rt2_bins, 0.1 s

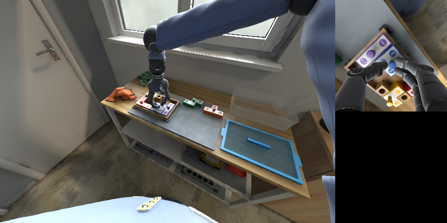R 626 200 82, 0 3 -100, -51 86 2, 16, tips 0 -20 176, 15 18 178, -15 19 178. Camera 135 19 544, 68 17 -71, 25 -97 0

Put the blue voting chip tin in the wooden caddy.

0 129 122 138 128 128 125 198 128 127 128 128 129 128 128 129 128
